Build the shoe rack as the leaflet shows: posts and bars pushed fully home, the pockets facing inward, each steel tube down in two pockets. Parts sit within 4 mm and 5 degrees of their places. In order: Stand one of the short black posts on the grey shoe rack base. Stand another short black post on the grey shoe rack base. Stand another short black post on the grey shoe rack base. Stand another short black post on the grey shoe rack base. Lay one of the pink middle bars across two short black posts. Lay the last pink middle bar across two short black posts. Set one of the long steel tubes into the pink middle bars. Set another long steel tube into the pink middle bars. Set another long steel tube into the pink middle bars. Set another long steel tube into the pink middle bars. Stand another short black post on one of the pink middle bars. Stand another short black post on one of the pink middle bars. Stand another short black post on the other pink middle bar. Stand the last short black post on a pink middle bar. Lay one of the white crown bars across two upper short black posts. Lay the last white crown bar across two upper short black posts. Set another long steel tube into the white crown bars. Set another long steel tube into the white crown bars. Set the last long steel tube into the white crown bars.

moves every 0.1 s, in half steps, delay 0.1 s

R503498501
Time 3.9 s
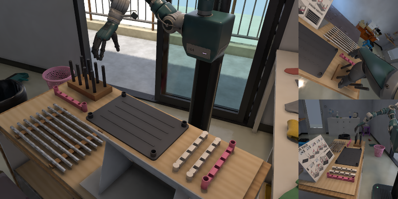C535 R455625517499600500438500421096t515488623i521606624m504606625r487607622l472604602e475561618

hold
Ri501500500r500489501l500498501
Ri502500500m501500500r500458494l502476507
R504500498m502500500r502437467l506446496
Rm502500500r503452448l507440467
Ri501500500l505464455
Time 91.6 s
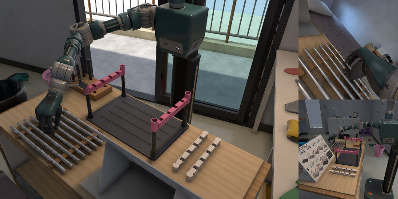C535 R407666431491598484469482407017t515531624i523563625m507563625r490540566l479539559e421615544

R447522481496536500500r500500501l500500501e519512465
R452520483496534500500t499493502e520510462
R465514486496526502500i500501500
R476512491496518502500
R487506495498512501500
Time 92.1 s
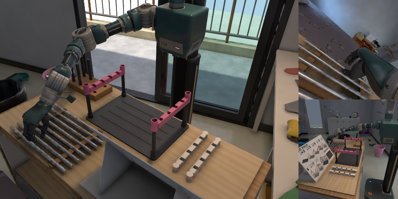C535 R394671426487598483443478421019t515530625i523563626m506564626r490540566l479539560e425618536

R492502497498508501500
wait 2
R503498501
hold
R503500501
R502508499
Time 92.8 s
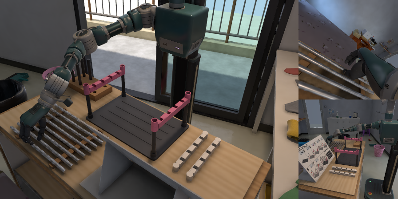C535 R392672425485597482439477424019t515530624i523564626m507564626r490540566l479539560e427619534

R503516496
R502522495503498501500
R500524496
R501524497500500500500
R499520498
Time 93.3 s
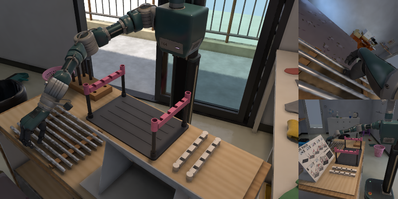C535 R391677424485598483439478424019t515530624i523564626m507564626r490540566l479539560e428621532

R499514498
R502508499
R504504500
hold
hold
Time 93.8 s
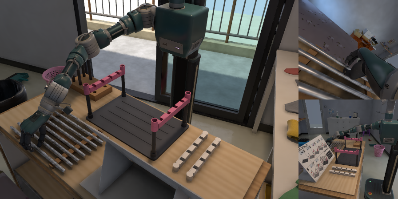C535 R391680423486597483439478424017t515531624i523564626m507564626r490540566l479539560e430622531

R503502501t500504501i500494500m500494500
hold
R503502501t500505500i500494500m500494500
Rt500502499i500495499m500494499
Rt500506498i500497499m500498499
Rt501507498m499498498r500500498l500500498
